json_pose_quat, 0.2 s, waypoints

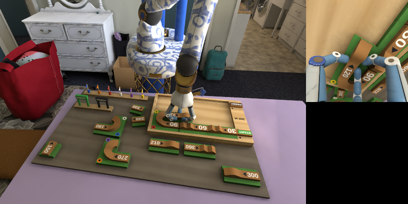R 425 152 38, 2 -1 -100, 100 -9 2, 30, tips 0 -29 133, 17 11 132, -16 11 132. Base. Camera 982 78 594, -76 -5 -65, -7 100 0
{"arm": {"position": [0.425, 0.152, 0.038], "rotation": [0.011, 0.738, 0.675, 0.003], "gripper": 0.030, "thumb": [0.000, -0.029, 0.133], "index": [0.017, 0.011, 0.132], "middle": [-0.016, 0.011, 0.132]}, "base": [0.000, 0.000, 0.000]}

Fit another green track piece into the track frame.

{"arm": {"position": [0.425, 0.151, 0.043], "rotation": [0.010, 0.738, 0.674, 0.002], "gripper": 0.036, "thumb": [0.000, -0.032, 0.133], "index": [0.022, 0.013, 0.132], "middle": [-0.022, 0.014, 0.132]}}
